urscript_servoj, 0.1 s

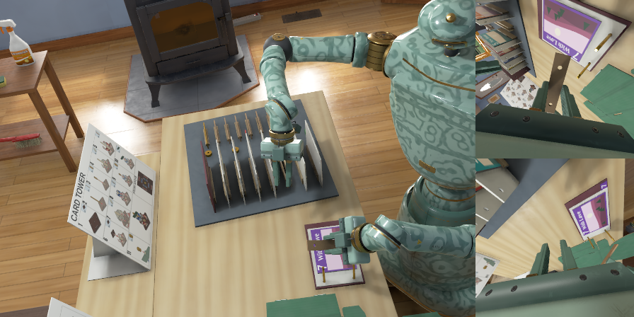R joints 115 46 -100 103 112 -77 44, 579 -178 178, 32 24 -92, -57 82 1, 22. L joints 69 20 -39 77 107 -93 35, 633 54 149, 17 -72 -67, 55 64 -54, 25. Torso joints 249. Base. Camera 1203 674 1257, -37 -64 -67, -77 62 -16
servoj([2.0004, 0.8103, -1.7466, 1.7937, 1.9532, -1.3402, 0.7762]) # right
rq_move(204) # right
servoj([1.2108, 0.3532, -0.6783, 1.3387, 1.8719, -1.6252, 0.6037]) # left
rq_move(197) # left
set_torso([0.249])
set_base([0.000, 0.000, 0.0000])

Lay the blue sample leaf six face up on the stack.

servoj([2.0055, 0.8586, -1.7422, 1.6718, 2.1205, -1.5085, 0.5144]) # right
rq_move(190) # right
servoj([1.3477, 0.3352, -0.8040, 1.2404, 1.8965, -1.8042, 0.6959]) # left
rq_move(220) # left
set_base([0.000, 0.000, 0.0001])
